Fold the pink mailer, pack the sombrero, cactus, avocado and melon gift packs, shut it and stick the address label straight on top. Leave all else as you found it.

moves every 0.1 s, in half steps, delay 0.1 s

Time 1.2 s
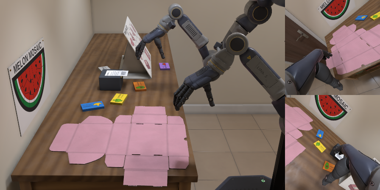C525 R512620611500600500400500496096t515488623i521606624m504606625r487607622l472604602e587628615 L545619483500600500600500504096t515512623i521394624m504394625r487393622l472396602e620620454

B489562491
B489558492
B490553492
B491548493
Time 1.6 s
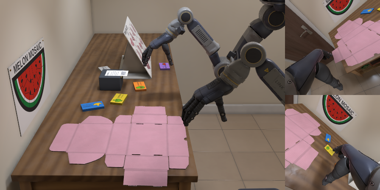C525 R519620588500600500400500498096t515488623i521606624m504606625r487607622l472604602e594628591 L549619460500600500600500502096t515512623i521394624m504394625r487393622l472396602e623620429

B492541494
B494532495
B496523497
B497514498
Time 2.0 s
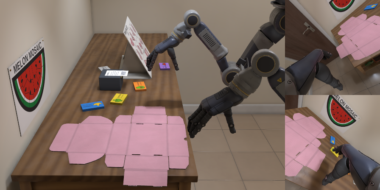C525 R523620575500600500400500500096t515488623i521606624m504606625r487607622l472604602e598628577 L551619446500600500600500500096t515512623i521394624m504394625r487393622l472396602e624620414

hold
hold
hold
hold
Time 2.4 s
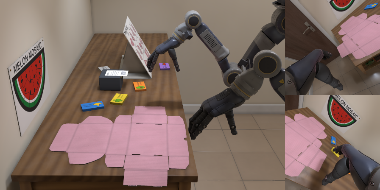C525 R523620576500600500400500500096t515488623i521606624m504606625r487607622l472604602e598628576 L551619446500600500600500500096t515512623i521394624m504394625r487393622l472396602e625620413

L503500496
hold
hold
hold
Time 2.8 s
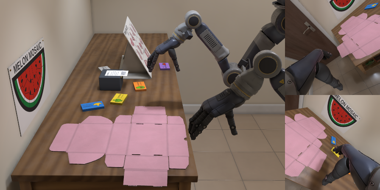C525 R523620575500600500400500500096t515488623i521606624m504606625r487607622l472604602e598628576 L551619446500600500600500500096t515512623i521394624m504394625r487393622l472396602e625620413

hold
E491496
E473488
E456481
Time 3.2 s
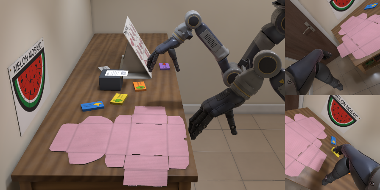C525 R523620575500600500400500500096t515488623i521606624m504606625r487607622l472604602e598628576 L551619446500600500600500500096t515512623i521394624m504394625r487393622l472396602e625620413

E453480
hold
hold
hold
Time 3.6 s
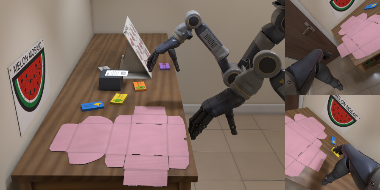C525 R523620575500600500400500500096t515488623i521606624m504606625r487607622l472604602e598628576 L551619446500600500600500500096t515512623i521394624m504394625r487393622l472396602e625620413

hold
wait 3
R502498500
R498496494500498502500
R488488484498494502500e488490506
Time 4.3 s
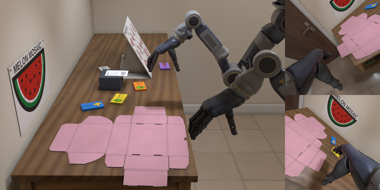C525 R523620574500600500400500500096t515488623i521606624m504606625r487607622l472604602e598627575 L551619446500600500600500500096t515512623i521394624m504394625r487393622l472396602e625620413

R476480468498490504500e478482516
R466472456498486504500e472474522
R462468446498482504500e466464526
R460466440498480502500e462456530
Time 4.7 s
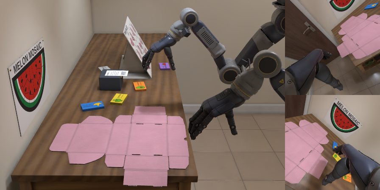C525 R515614565497600499401497489096t515488623i521606624m504606625r487607622l472604602e592622580 L551619446500600500600500500096t515512623i521394624m504394625r487393622l472396602e625620413

R462470440498480500500e460450536
R464474446498482498500e462442542
R468482456500486494500e464436546
R472490472502492492500e468430548
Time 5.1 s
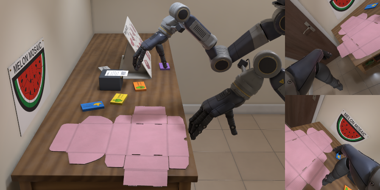C525 R507609553500600499403500476096t515488623i521606624m504606625r487607622l472604602e583609589 L551619446500600500600500500096t515512623i521394624m504394625r487393622l472396602e625620413

R474498492502500488500e474426550
R476502510502506488500e480424548
R478504528502512488500e486426544
R478504540502516488500e490428538
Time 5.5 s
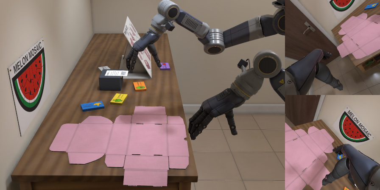C525 R501610554510599501403510479096t515488623i521606624m504606625r487607622l472604602e578592599 L551619446500600500600500500096t515512623i521394624m504394625r487393622l472396602e625620413

R480502548502518490500e496438532
R484498550502518494500e498446526
R488496544502516496500e502454522
R494496534502512498500e500466514
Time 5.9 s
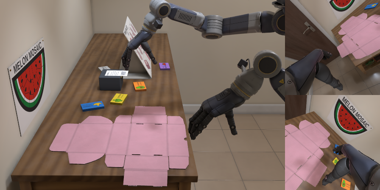C525 R497610564517599501402517493096t515488623i521606624m504606625r487607622l472604602e578580605 L551619446500600500600500500096t515512623i521394624m504394625r487393622l472396602e625620413

R498496520500506498500
hold
hold
R502498500
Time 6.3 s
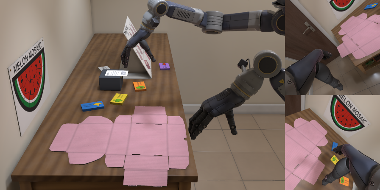C525 R497609567518598501402518495096t515488623i521606624m504606625r487607622l472604602e578578606 L551619446500600500600500500096t515512623i521394624m504394625r487393622l472396602e625620413

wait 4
R504498500
hold
R504498502
hold
hold
L476494508500502498500t500497501i500502501m500501500r500503500l500502501
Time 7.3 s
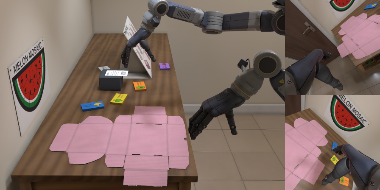C525 R497609567518598501402518495096t515488623i521606624m504606625r487607622l472604602e578578607 L551619446500600500600500500096t515512623i521394624m504394625r487393622l472396602e625620413

L452490516500504496500t500488503i500506502m500503501r500506500l500504502
L442490520500504496500t500495501i500504501m500505500l500503502
L442490520500502496500t500496500i500505500r500505500
L444488520500502496500t500500499m500504499
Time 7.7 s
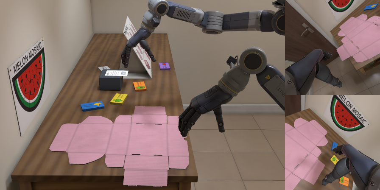C525 R497609567518598501402518495096t515488623i521606624m504606625r487607622l472604602e578578607 L540618449504600500600496498090t515504625i521401626m504398626r488399622l472399604e612613413

L444486520498504496500t500497500i500499499m500505500r500505500l500503501
L444488520498504496500t500497500i500496498m500505500l500503502e446462508
L444490520500504496500t500495500i500500498m500505500r500505500l500504502e452464510
L444490518500504496500t500496500i500501498m500505500r500504500l500505502e452466516
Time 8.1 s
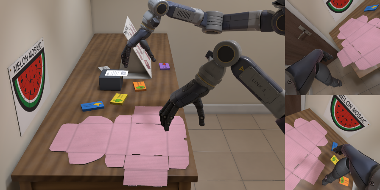C525 R497609567518598501402518495096t515488623i521606624m504606625r487607622l472604602e578578607 L528615453508600499600492495083t515502625i521405627m504403625r488404622l472402605e600605415

L444488518500504498500t500494501i500496499m500502500r500501500l501503501e452468520
L444488520500504498500t500482500i500502501m500506500r500502500l501503501e454466522
L444488520500502496500t500497500i500506499r500505500l500505502
L446488520500502496500t500500499m500505500
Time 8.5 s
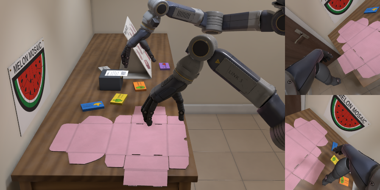C525 R497609567518598501402518495096t515488623i521606624m504606625r487607622l472604602e578578607 L515613458511599499599489492068t515489625i521405627m504409625r488407622l473406607e590597420

L444490520500504498500t500501499i500505498m500505500r500505500l500507502
L444490518500504498500t500498499i500503499m500505500r500505500
L444488518500504496500t500496500i500505500m500505500r500505500l500505500
L444488518498504496500t500496500i500506500m500505500r500505500l500504500
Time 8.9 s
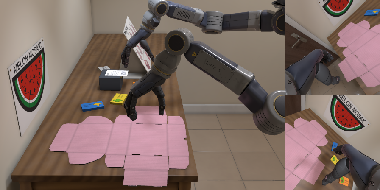C525 R497609567518598501402518495096t515488623i521606624m504606625r487607622l472604602e579578607 L502611462515599499598485489061t515490624i521413625m504415625r488414621l473414610e581589428

L450488518498504498500t500498500i500502500m500501500r500504500
L472492512t500489499i500506500m500503500
L492496504t500499500i500502500
Lt500492500i500506500m500503500
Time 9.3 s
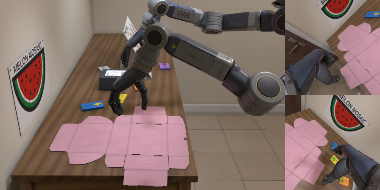C525 R497610567518598501402518495096t515488623i521606624m504606625r487607622l472604602e579578607 L493609465517598497598482487049t515483624i521419625m504419625r488419622l472417610e576584434

Lt500504500i501500500m500501500
Lt500504500
Li500498500m500499500
hold
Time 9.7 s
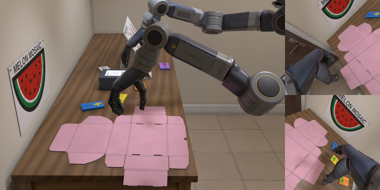C525 R497609567518598501402518495096t515488623i521606624m504606625r487607622l472604602e579578607 L493609465517599497598483487050t515485624i521420625m504420625r488419622l472417610e576584433

L504498500
hold
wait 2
R502502500 L504502500
R502510500e498510496 L504510500e498506500
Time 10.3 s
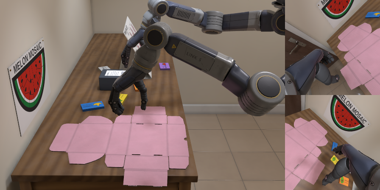C525 R497610567518598501402518495096t515488623i521606624m504606625r487607622l472604602e579578607 L493609465517599497598483487052t515487624i521420625m504420625r488419622l472417610e576584433

R502524500e498524496 L502524500e498518502
R502534500e498534496 L502536500e498530504
R502542500e498538498 L502542500e498536504
R504542500e498540498 L502542500e498538504
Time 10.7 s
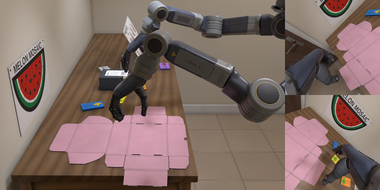C525 R497617567518598501402518495096t515488623i521606624m504606625r487607622l472604602e579585607 L493617465517599497598483487052t515487624i521420625m504420625r488419622l472417610e576591433

R504536500e498538496 L502534500e498536504
R504534500e498536496 L504532500e496534504
R502532500e498534496 L504532500e496534504
R502534500e498536496 L502536500e496534504
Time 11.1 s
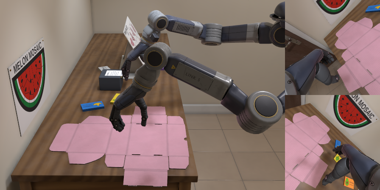C525 R497625567518598501402518495096t515488623i521606624m504606625r487607622l472604602e579593607 L493625465517599497598483487052t515487624i521420625m504420625r488419622l472417610e576599433

R502538498e498538496 L502538500e498536504
R502536498e498538496 L502536500e498536504
R502536500e498538496 L502536500e498536504
R504534500e498536496 L504532500e496534504
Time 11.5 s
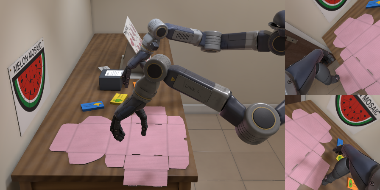C525 R497634567518598501402518495096t515488623i521606624m504606625r487607622l472604602e579601607 L493634465517599497598483487052t515487624i521420625m504420625r488419622l472417610e576607433

R504534500e498536498 L504532500e498534504
R502532500e498536496 L502534500e496534504
R502536500e498538496 L502538500e498536504
R502534500e498536496 L502534500e498534504
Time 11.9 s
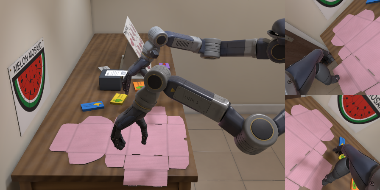C525 R497642567518598501402518495096t515488623i521606624m504606625r487607622l472604602e579610607 L493642465517599497598483487052t515487624i521420625m504420625r488419622l472417610e576616433

R502534500e498534498 L502532500e498532504
R502528500e498530498 L502528500e496530504
R502518500e496524496 L504518500e496522504
Re496512496 Le496510504
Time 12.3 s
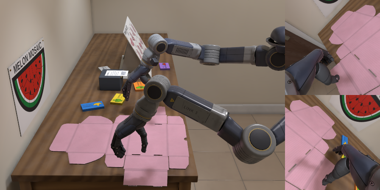C525 R497648567518598501402518495096t515488623i521606624m504606625r487607622l472604602e579616607 L493648465517599497598483487052t515487624i521420625m504420625r488419622l472417610e576622433

hold
hold
hold
R502500500
R502500500t500501500i500499500r500497500l500498501 L500502500
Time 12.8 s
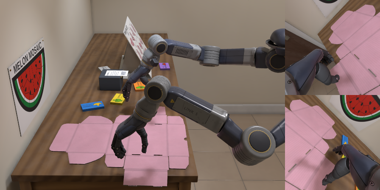C525 R497648567518598501402518495096t515488623i521606624m504606625r487607622l472604602e578616607 L493648465517599497598483487052t515487624i521420625m504420625r488419622l472417610e576623433

R500506500t500510503i500495502m500497501 L498506500
R498510500t500504501i500496501m500495500r500496500l500497502 L498510500
R498512500t500503501i500497501r500497500 L498512500
R498512500t500502500i500496500m500496500r500495500 L498512500
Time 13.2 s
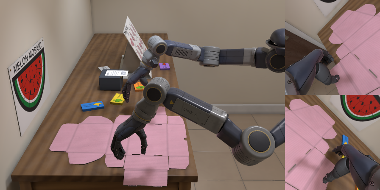C525 R496650567518598501402518495094t515493625i521601626m504603626r488603622l472602604e578617606 L492650465517599497598483487052t515487624i521420625m504420625r488419622l472417610e576623433

R498512500i500497500m500501500l500497502 L498512500
R498512500t500507501i500496501m500499500r500495500l500496502 L498512500
R498512500500502502500t500502500i500497500m500496500r500496500 L498512500
R498512502t500502500i500497500m500490500r500495500l500496502 L496512500
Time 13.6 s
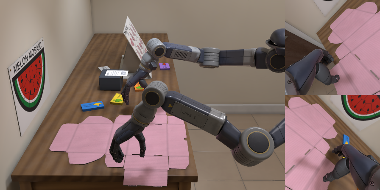C525 R495653567518598501402518495086t515498625i521597626m504601626r488597622l472597606e578619606 L491653465517599497598483487052t515487624i521420625m504420625r488419622l472417610e576624434

R498510502t500500499m500496500r500496500 L496512500
R498510500t500501499i500498499m500496499r500495500l500496502 L498512500
R498512500t500502500i500497500m500495500r500496500 L498512500
R498512500t500504500i500496500m500495500r500495500l501496501 L498510500502500498500
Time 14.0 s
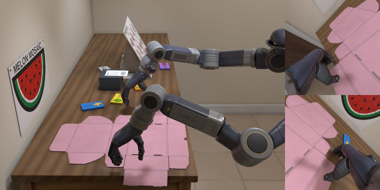C525 R495655567517599501402517496079t515499625i521593625m504594625r488591622l472593608e578620605 L490656465517599497598483487052t515487624i521420625m504420625r488419622l472417610e576625435

R498512500t500504500i500495500m500495500r500496500l501496501 L498510500
R498512500t500509500m500495500r500495500l500495501 L498510500
R498510500t500503500i500496500m500495500r500496500 L498512500
R496510500t500508500i500495500m500495500r500495500l500495500 L498512500
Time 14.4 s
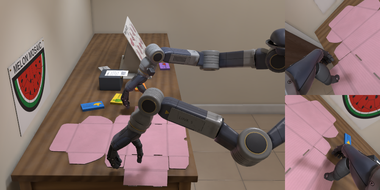C525 R494658567517599501402517496066t515506625i521588625m504587625r488586622l473587609e578621605 L489658465518598498597482487052t515487624i521420625m504420625r488419622l472417610e576626436

R496512500t500503500m500495500r500496500 L496512500
R498510500i500496500m500496500 L498510500
Rt500503500i500496500 L500504500
Rt500505500i500497500
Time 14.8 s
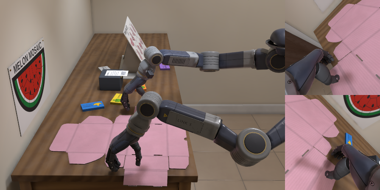C525 R492661567517599501402517496057t515510625i521583626m504581625r488581622l473583609e578622604 L488661465518598498597482487052t515487624i521420625m504420625r488419622l472417610e575626437

Rt500499500i500499500
Rt500503500i500497500m500498500
Rt500500499i500499500m500499500
R502500500t500501500
R502502500m500501500 L502502500
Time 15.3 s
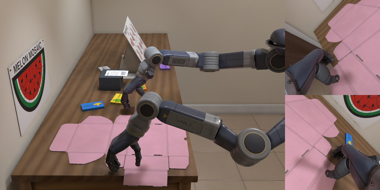C525 R492661567517599501402517496051t515514624i521579626m504580625r488581622l473583609e578622604 L488661465518598498598482487052t515487624i521420625m504420625r488419622l472417610e575626437

R504506500 L504508500
R504510500 L504510500
R502510500 L502510498
R502510500 L502510500
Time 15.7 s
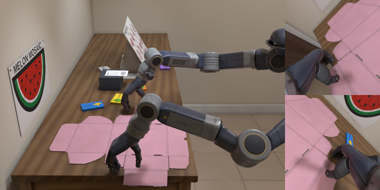C525 R493663567517599501402517496052t515513625i521580626m504581625r488581622l473583609e578623604 L488663465518598498598482487052t515487624i521420625m504420625r488419622l472417610e576628437

R504510498 L504510500
R504510500 L504510500
R502510500 L504510500
R502510500 L504510500
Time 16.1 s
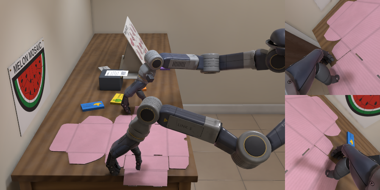C525 R493665567517599501401517496052t515513625i521579625m504581625r488581622l473583609e579625604 L488665465518598498598482487052t515487624i521420625m504420625r488419622l472417610e576629437

R504514500i500501500 L504516500
R502500500 L502500500
Li501499501
Ri500501500
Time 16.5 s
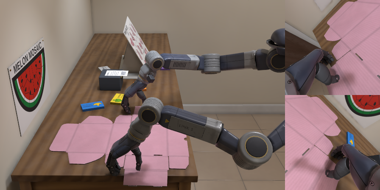C525 R493665567516599500401516496052t515513625i521580625m504581625r488581622l473583609e579625604 L488665465517599498598483487052t515487624i521420625m504420625r488419622l472417610e576629437

hold
Ri501502500 L504500500500500500500
hold
R504500498 L504502502i500499500
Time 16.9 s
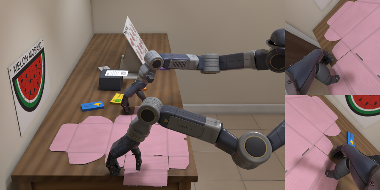C525 R493665567517599501401517496052t515513625i521580625m504581625r488581622l473583609e579625604 L488665465517599498598483487052t515487624i521420626m504420625r488419622l472417610e576629437

R510500494500500498500 L510502506
R514502492 L516502508498500498500
R516502490502500498500 L518504508
R518504490i500500501 L520504508
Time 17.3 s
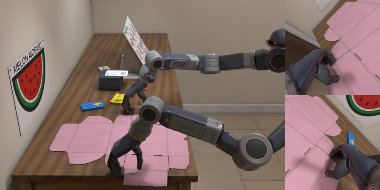C525 R494665566517599501402517496053t515513625i521582625m504581625r488581622l473583609e579625604 L490665466517599498598483487053t515487624i521419626m504420625r488419622l472417610e577630436

R524504494i500499501 L528504504
R532504498500498498500 L536504500
R540504500i500496500 L546504500500498498500i500502500
R546506498i500495500 L552504500
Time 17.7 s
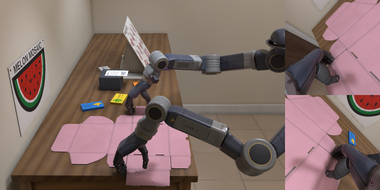C525 R499665565517599501402517496054t515513625i521584626m504581625r488581622l473583609e582628608 L496665467517599498598483488054t515487624i521417626m504420625r488419622l472417610e581635432

R552504500500498496500i500495500 L556504498500498498500i500503500
R554504500i500495500e524512526 L560504498i500504500e528524476
R556504500500498498500e524510526 L564504500498498496500e528522476
R556504498500498498500i499496500 L564504500e528522480
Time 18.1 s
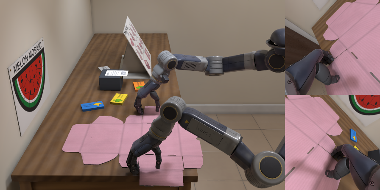C525 R510665565517599501402517495053t515513625i521581626m504581625r488581622l473583609e588631614 L508665466516599498598484489053t515487624i521419625m504420625r488419622l472417610e588641426

R556502500 L562504498500498498500i500503500
R554502500500498496500i500497499 L560504498
R550502500 L556504498
R546502498500498498500 L550502500i500503500
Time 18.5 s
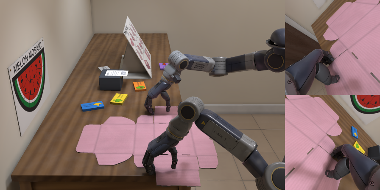C525 R521665565517598501402517493052t515513625i521578625m504581625r488581622l473583609e593634618 L520665466516599498598484491052t515487624i521420625m504420625r488419622l472417610e594647423

R540500500 L544502500
R530494502i500501500 L532496498
R510472508 L510474490
R494448512e484464504 L494450486
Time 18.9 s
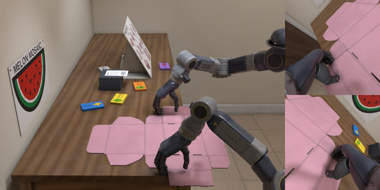C525 R529664565518598501402518493052t515513625i521578625m504581625r488581622l473583609e596635620 L528664466517599498598483491051t515487624i521422625m504420625r488419622l472417610e597648421

R492438508i500502501 L494438492500500498500i500498500
R498444502 L500442498e474460494
R502468500 L502466500
R502488500 Li500499500
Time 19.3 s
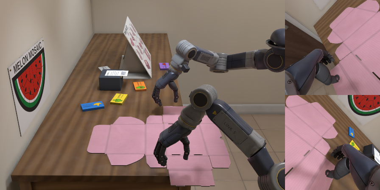C525 R527652566518598501402518493053t515513625i521580626m504581625r488581622l473583609e593628621 L526652464517598498598482491052t515487624i521421625m504420625r488419622l472417610e592640420

hold
hold
B498500500
B489503500
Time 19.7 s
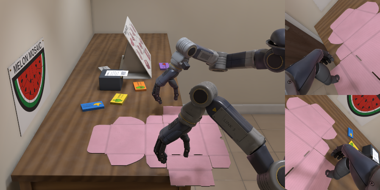C525 R527652566518598501402518493053t515513625i521580626m504581625r488581622l473583609e593628621 L526652464518598498598482491052t515487624i521420625m504420625r488419622l472417610e592640420

L504498500 B477506499
B470507498
B475506499
hold
